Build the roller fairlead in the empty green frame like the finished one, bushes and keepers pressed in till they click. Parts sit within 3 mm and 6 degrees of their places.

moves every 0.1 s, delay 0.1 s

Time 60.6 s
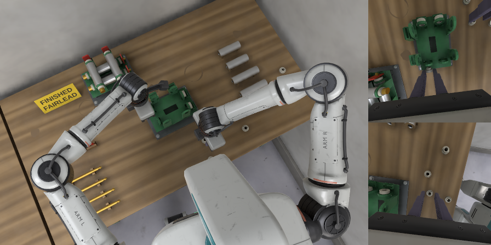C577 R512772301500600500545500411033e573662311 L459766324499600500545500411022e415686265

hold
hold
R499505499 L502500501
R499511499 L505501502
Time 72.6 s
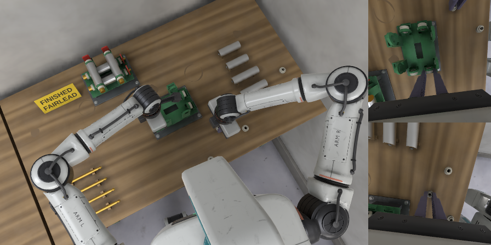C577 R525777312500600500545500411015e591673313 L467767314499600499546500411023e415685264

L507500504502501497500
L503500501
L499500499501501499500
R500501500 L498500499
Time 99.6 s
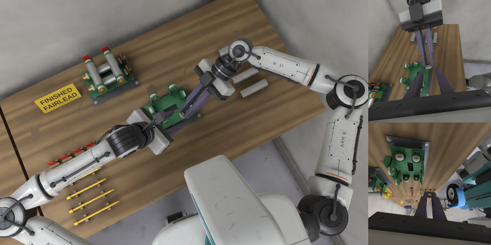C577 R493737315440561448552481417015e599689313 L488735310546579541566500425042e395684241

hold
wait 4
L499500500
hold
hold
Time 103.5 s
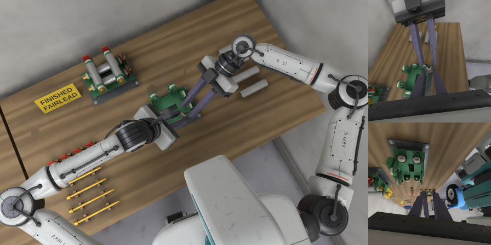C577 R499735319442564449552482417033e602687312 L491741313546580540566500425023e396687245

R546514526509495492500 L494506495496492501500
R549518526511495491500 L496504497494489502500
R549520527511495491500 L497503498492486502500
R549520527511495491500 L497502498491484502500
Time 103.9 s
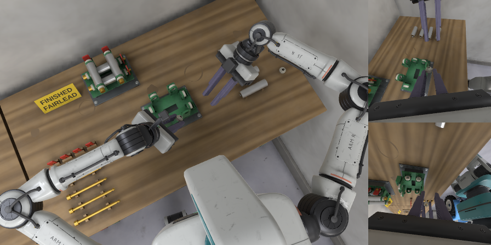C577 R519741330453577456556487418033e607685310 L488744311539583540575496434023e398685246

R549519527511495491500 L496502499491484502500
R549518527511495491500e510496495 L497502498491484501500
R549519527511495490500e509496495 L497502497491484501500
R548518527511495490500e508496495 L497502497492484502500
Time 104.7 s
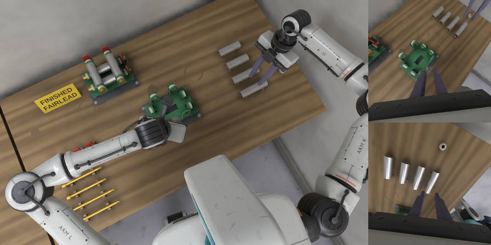C577 R560756352480595478565496424033e615684305 L486745309518593531597489477023e406680255

R549517528511495491500 L497501497491484501500
R547518527511495491500 L497501497491484501500
R543519525510496492500 L498502497492484502500
R532519519508497494500 L498502496492484502500
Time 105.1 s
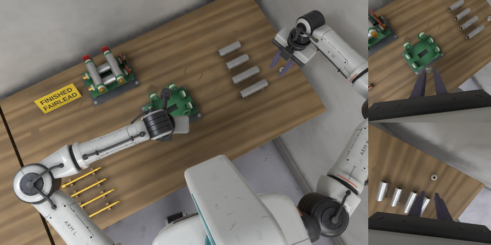C577 R583765365495600494571499430033e620686303 L484746307509598520599490506023e412677260

R517518510505498496500 L498501496491484502500
R505514503e499501501 L498501496491484502500
L498502496491484502500
L498504497492486501500e508498505
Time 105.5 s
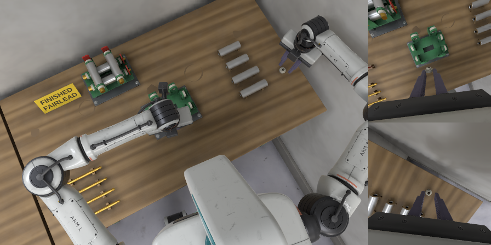C577 R590772369500600500573500432033e620687303 L484747306502600508595496531023e417676264

R500500500 L498508498494489501500
L498515500497492501500
L498524503
L498524505499499500500
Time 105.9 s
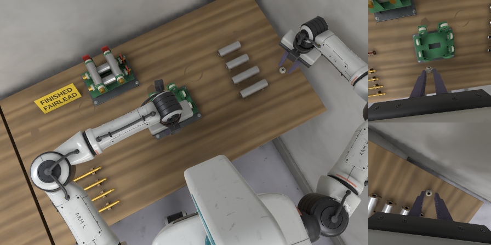C577 R590772369500600500573500431033e620688303 L483752305500600500589500545023e419678266

L497515506
L497507505
hold
hold
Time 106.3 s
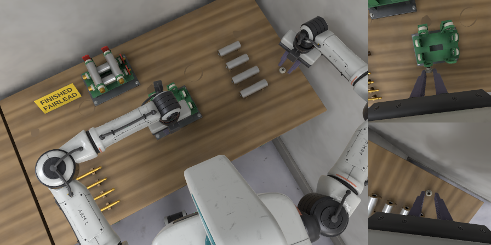C577 R590772369500600500573500431033e620688303 L482758307500600499589501545023e420681266

hold
hold
R498505500 L500500502501500500500
R497510500 L499500505
R498513500 L497501506501500500500
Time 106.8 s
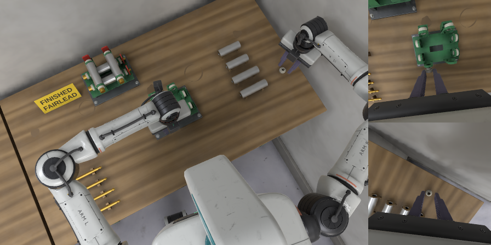C577 R589774369500600500573500431033e620688303 L481758308500600500589500545023e420681266

R499512500500500500468 L497501507
R500507500 L495500509502500500500
R500502501 L495499510
L493499514503500501500
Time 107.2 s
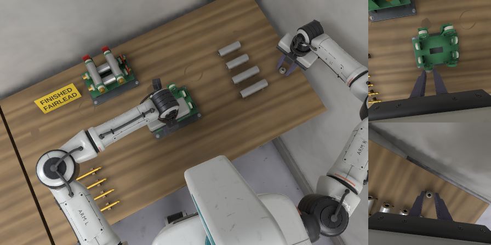C577 R589777369500600500573500431027e619690303 L481758309500600500589500545023e419682266

L492499516504499502500
L492499516505499502500
L493499515
L495499512504499501500
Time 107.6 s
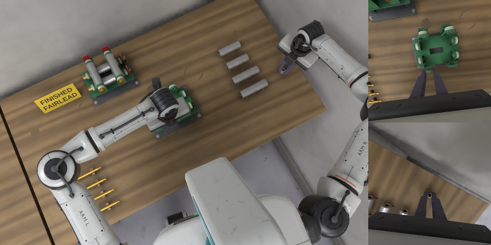C577 R589777369500600500573500431015e619690303 L481758309500600499590500545023e420682267

L497499507503499501500
L499499503
L501499499502500500500e498495498
L501499498
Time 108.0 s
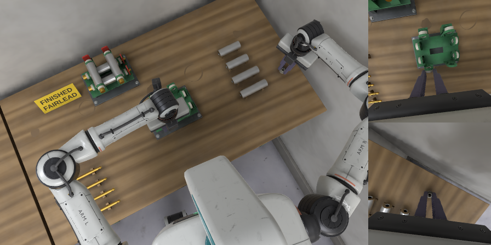C577 R589777369500600500573500431015e619689304 L481758309500600501589500545023e419681266

hold
hold
R499493499 L501499498499500500513
R496484498499500501500
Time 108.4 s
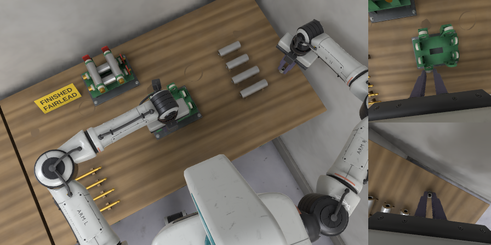C577 R589777369500600500573500431015e619689303 L481758309500600501589499545023e419681266

R484476493496500503500
R470474486493500505500
R458477482491500506500
R452481479489500507500 L500499500500499500506
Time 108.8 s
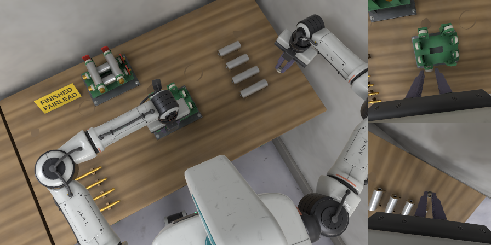C577 R580767365495600494573500431015e617686305 L481758309500600501589500545036e419681266

R449483478489500508500e482497510 L501492499
R449483478489500509500e481496510 L502485498500501500500
R449482478489500509500e480498510 L502479497501503500500
R449482477489500509500e481501509 L501477498503504500500
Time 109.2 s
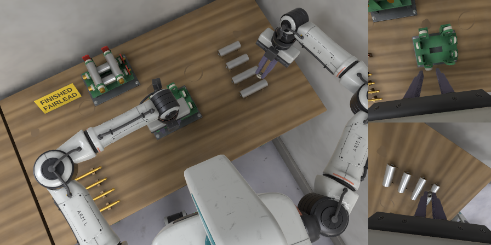C577 R557759356483596477573497432015e608685309 L481753308500600501590499544042e419678266

R449483477489500509500e479500509 L500482501506508500500
R449482478489500509500e478502509 L500489504508512499500
R449481479489500508500e477504508 L500494505509515499500
R449482478489500508500e475503508 L500494506510516499500
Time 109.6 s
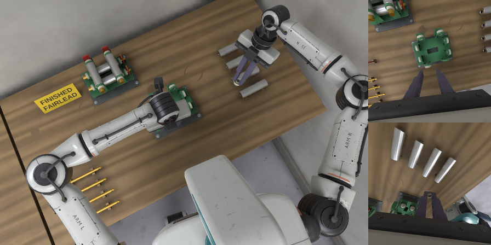C577 R535751346471588462574495433015e599685313 L482747309502599511595495531042e416675262

R449482478489500509500 L500494506510516499500
R450480479489501509500 L500494506510516499500
R450480479489501509500 L501494506510515499500
R450482479489500508500 L501494505509515499500
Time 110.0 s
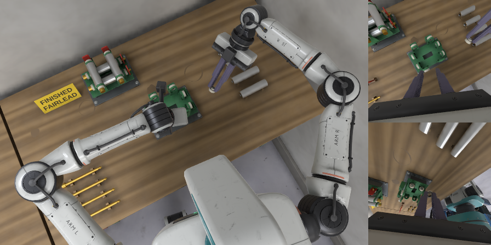C577 R515744338462578450574493433015e590687315 L482744311507597523599491509042e411676259

R452483479490500508500 L500494505509516499500
R456485480491500507500 L500493505510516499500
R468493483494500505500e485504501 L501493505510515499500e487502487
R482502488497501503500e495502500 L501494505510515499500e488502487
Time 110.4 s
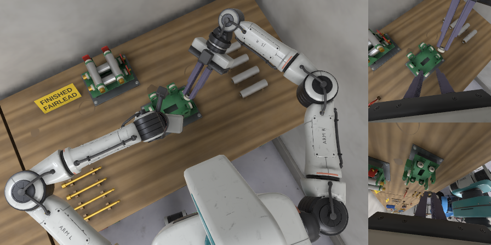C577 R493736328453563438575492435015e577691317 L482741314516592536598490481042e404677253

R493504494 L502494505510516500500
L502493504510516500500
R500500500 L501492504510515499500
L501493504510515499500
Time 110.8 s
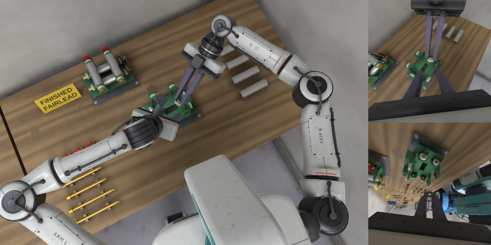C577 R490737326452561438575492434015e577691317 L483738316526586544590494457042e399680247

L502494505509514499500
L503495506507511499500
L505497508504507499500
L507500510502503500500
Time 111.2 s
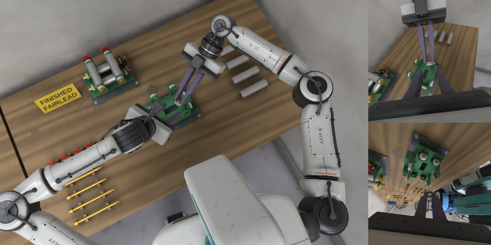C577 R489737326452561438575492434015e577691317 L484735318536579549580500441042e396683244

L506500507
L503500502500500500500
hold
hold
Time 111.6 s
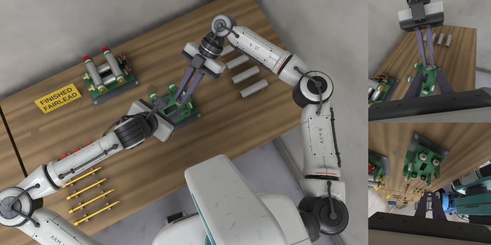C577 R490737326452562438575492434015e577691317 L486736320537579549579500439042e398683246

L502505503
L505510507
L506513508
L505512507
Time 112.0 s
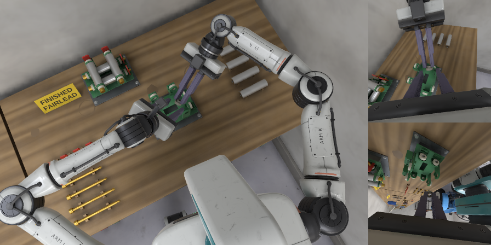C577 R490737326452562438575492434015e577691317 L487738322537579549579500439042e399685249

L503507504
hold
hold
L500500500500501500460
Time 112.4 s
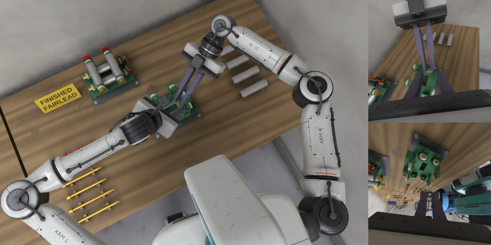C577 R490737326452562438575492434015e577691317 L488741324537579549579500439042e400686250

L500500500500501500460
L500500500500500500460
L500500500500500500469
hold
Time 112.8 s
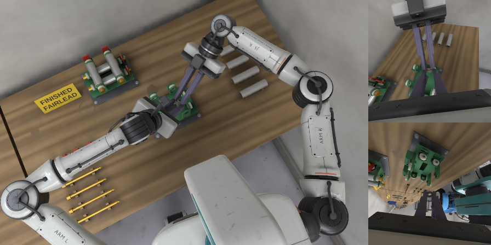C577 R490737326452562438575492434015e577691317 L488741324538579548579500439022e400686250

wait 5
R500500499500499500517
hold
hold
R500500500500500500500 L500500500500500500500
hold
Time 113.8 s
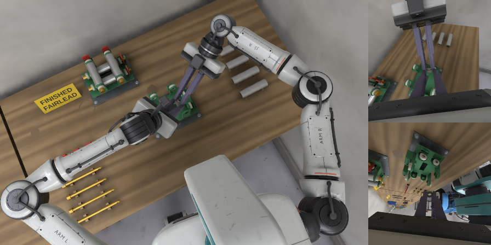C577 R489737326452562438575492434021e577691317 L488741324537579549579500439022e400686250

hold
R502498503500500500514
R506493508
R515493514502501498500 L499502498
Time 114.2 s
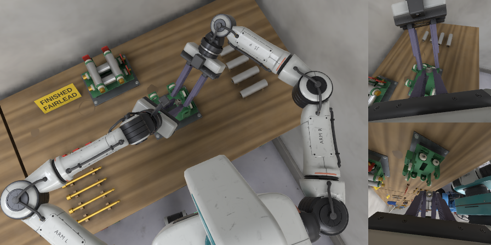C577 R490736327452562438575492434046e577691317 L488741324537579549579500439022e400686250

R525500520505503494500 L496505494499499500500
R533509523508504491500 L496507492498496500500e498497497
R538517524511505488500 L499506494496493501500
R540522523513506487500 L503504496493490501500
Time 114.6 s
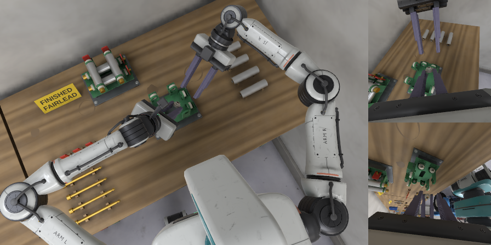C577 R500737334455569444572491431046e581688317 L487743322536580548581499441022e399686248

R541523523513507487500 L505503497491487501500
R541523524512507486500 L506502497490485501500
R541522524512506486500 L506502496490484501500
R541522523513506486500e518490494 L506502496491485501500
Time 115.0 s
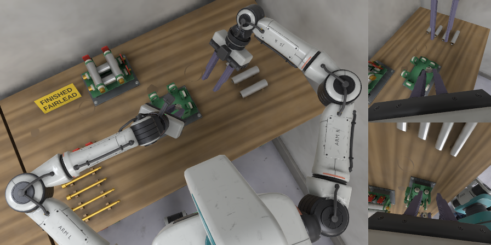C577 R520748345468588465561491422046e594683314 L489744320525587543592493460022e407682256

R541521523513506486500e516490494 L506502496491485501500
R541520524513506486500e513492495 L506502496490485501500
R541521524512506487500e512494495 L506502496490485501500
R540521522512506487500 L507502496490485501500
